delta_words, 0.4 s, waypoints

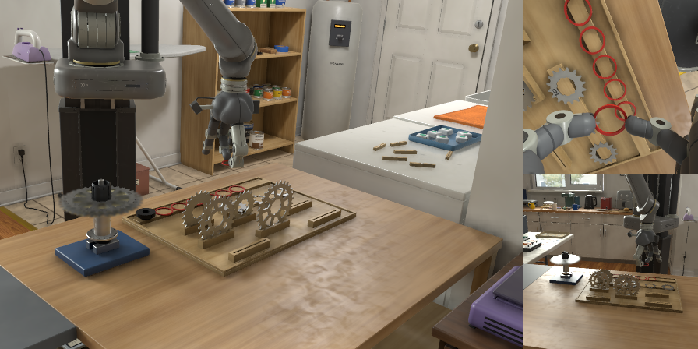R -48 429 1325, 0 100 0, -35 0 94, 32, tips 0 -29 158, 30 108 170, 0 26 160, -30 107 171. Base. Camera 529, 2 32 95, 100 -7 0

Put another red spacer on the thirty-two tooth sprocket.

R left 62 up 40 near 93 cw 9 close 15t500502499i500505496m500497499r500505496 B500500500
